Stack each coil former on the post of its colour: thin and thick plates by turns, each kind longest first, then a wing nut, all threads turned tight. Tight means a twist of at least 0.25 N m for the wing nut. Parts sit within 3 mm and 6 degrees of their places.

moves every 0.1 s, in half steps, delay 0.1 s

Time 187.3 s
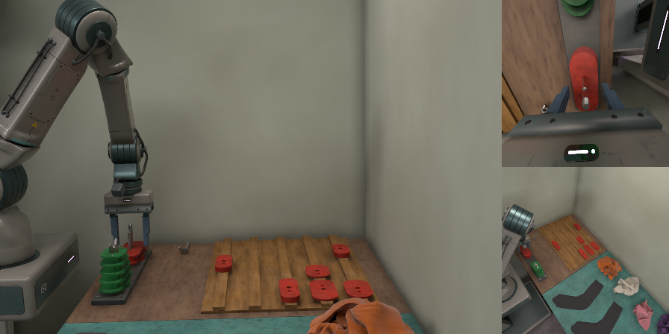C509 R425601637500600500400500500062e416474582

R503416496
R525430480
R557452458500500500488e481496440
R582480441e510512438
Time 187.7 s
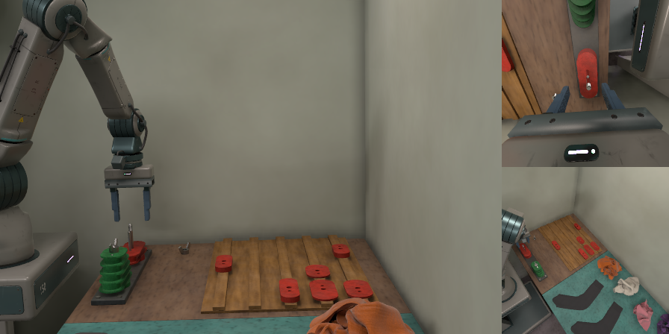C509 R430586633501600500400501500057e406469571

R591500433e524522442
R592514430
R592518430
R592520430500502500500
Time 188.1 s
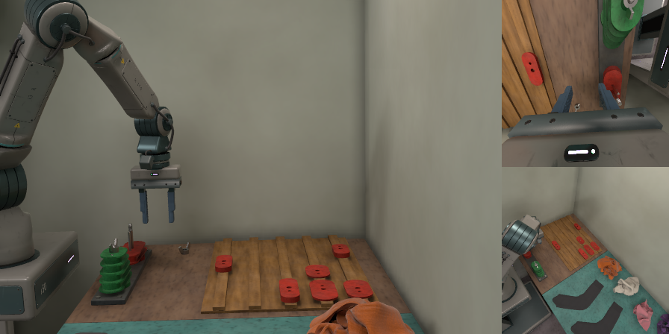C509 R449588618500600500400500500050e412475560

R593520432
R593520432
R593520432
R592522430e535546459
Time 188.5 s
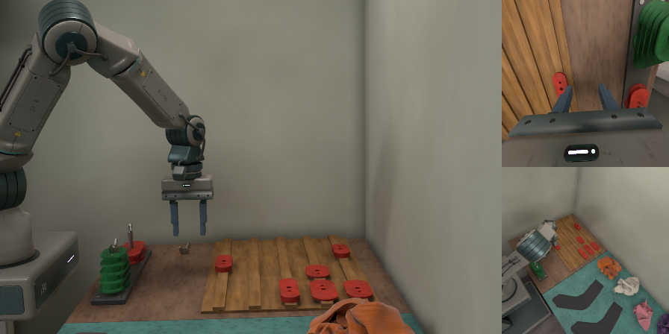C509 R468592604500600500400500501050e419483551

R592522430e536550461
R593522432e536550465
R591520433e534550470
R591520433e534554475
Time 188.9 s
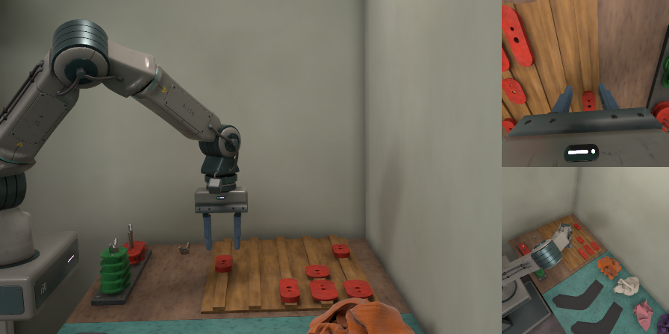C509 R487596589500600500400500501050e427494543

R591522433499502498500e534556479
R589524437
R583524440
R572526448
